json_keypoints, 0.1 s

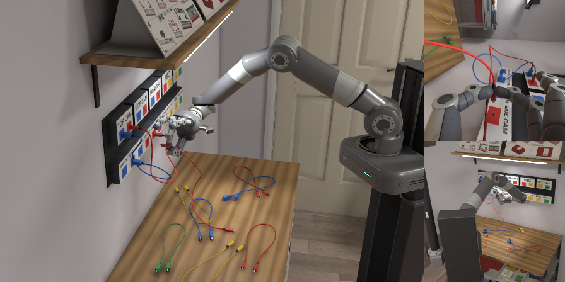R 718 -271 1099, 72 66 -20, 14 15 98, 2, tips 0 -15 158, 30 94 176, 0 11 161, -30 81 178. Base. Camera 1164 1232 1852, -34 -84 -42, -93 37 1
{"arm": {"points": [631.5, -350.9, 1123.4, 716.1, -272.9, 1087.9, 719.3, -269.5, 1109.9], "thumb": [0.0, -14.7, 157.9], "index": [30.3, 94.3, 175.8], "middle": [0.0, 11.1, 161.0], "ring": [-30.3, 80.9, 178.1]}, "base": [0.0, 0.0, 0.000]}

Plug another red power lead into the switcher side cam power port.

{"arm": {"points": [631.5, -350.9, 1123.5, 716.3, -272.7, 1089.1, 719.1, -269.7, 1108.7], "thumb": [0.0, 4.9, 144.8], "index": [30.3, 95.1, 175.8], "middle": [0.0, -20.1, 136.8], "ring": [-30.3, 80.7, 178.1]}}
